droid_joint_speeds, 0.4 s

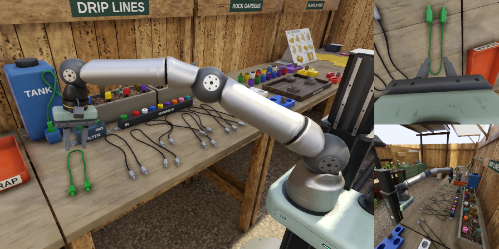R joints 57 58 32 37 -22 80 59, 555 -520 92, 18 -4 -98, 97 -14 18, 35. Torso joints 382. Camera 695 148 495, -58 -66 -48, -75 66 2

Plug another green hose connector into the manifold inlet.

[0.16, 0.13, 0.36, 0.12, 0.35, 0.29, 0.26, 0.68, 0.005]
